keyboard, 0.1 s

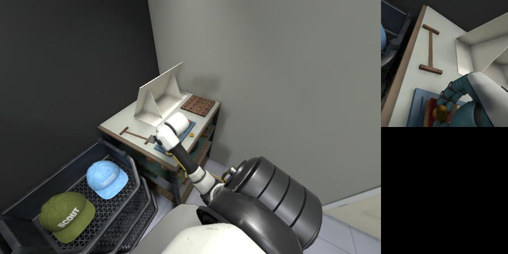R -126 534 413, 0 100 1, -67 -1 75, 19, tips 14 29 124, 24 64 126, 6 63 125, -10 43 56, -22 42 51. Base. Head -46 45. Camera 603, 1 72 70, 100 -1 0

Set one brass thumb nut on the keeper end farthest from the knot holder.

> d1 q10 z7 index 0 1 0
